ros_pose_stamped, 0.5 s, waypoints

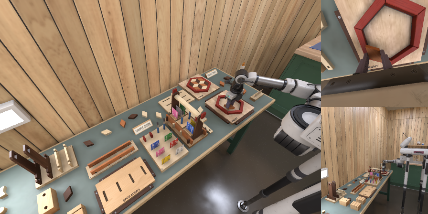R 596 -189 70, 0 0 -100, -1 -100 0, 33. Base. Camera 258 570 809, 58 -37 -72, -57 -82 -4
pose: {position: {x: 0.5957, y: -0.1889, z: 0.0697}, orientation: {x: -1.000, y: 0.005, z: 0.002, w: 0.001}}
gripper: {position: 0.0329}
base: {forward: 0.0000, left: 0.0000, turn_left: 0.000}

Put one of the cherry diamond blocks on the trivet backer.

pose: {position: {x: 0.5954, y: -0.1896, z: 0.0594}, orientation: {x: -1.000, y: 0.000, z: 0.002, w: 0.001}}
gripper: {position: 0.0231}
base: {forward: -0.0001, left: 0.0001, turn_left: 0.000}
